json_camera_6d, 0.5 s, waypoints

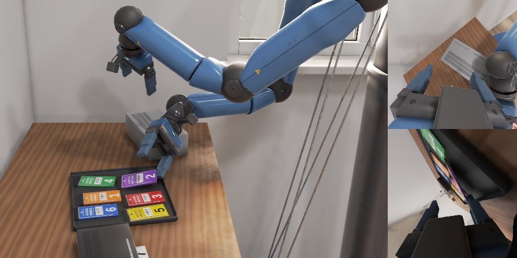R -108 88 1342, -30 67 -68, 46 73 51, 71. L -157 -138 1503, 3 60 80, 71 55 -44, 94. Camera 660, 3 -92 -38
{"right": {"position": [-0.108, 0.088, 1.342], "rotation": [-0.838, 0.160, 0.521, 0.457, 0.728, 0.511], "gripper": 0.071}, "left": {"position": [-0.157, -0.138, 1.503], "rotation": [0.702, -0.582, 0.410, 0.711, 0.549, -0.438], "gripper": 0.094}}

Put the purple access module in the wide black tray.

{"right": {"position": [-0.090, 0.054, 1.354], "rotation": [-0.756, 0.300, 0.582, 0.615, 0.629, 0.475], "gripper": 0.094}, "left": {"position": [-0.157, -0.138, 1.503], "rotation": [0.702, -0.582, 0.410, 0.711, 0.549, -0.438], "gripper": 0.094}}
